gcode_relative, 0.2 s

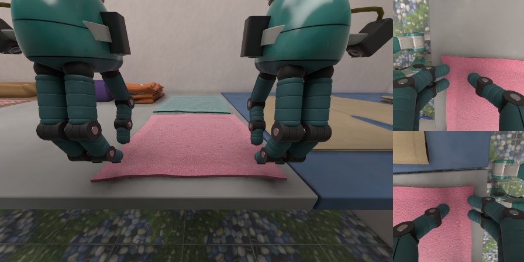R 338 -91 41, 0 0 -100, -100 0 0, 25, tips 0 -22 146, 12 21 146, -12 21 146. L 337 110 43, 0 0 -100, 100 1 0, 25, tips 0 22 145, 12 -20 146, -12 -21 146. Base. Head 0 26. Camera 186 0 132, 90 0 -43, 0 -100 0

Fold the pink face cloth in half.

T1 G91 G1 X-0.6 Y-0.1 Z-6.2 A0.0 B0.0 C0.0 S25.7
T2 G91 G1 X0.7 Y0.0 Z-6.5 A0.0 B0.0 C0.0 S25.4
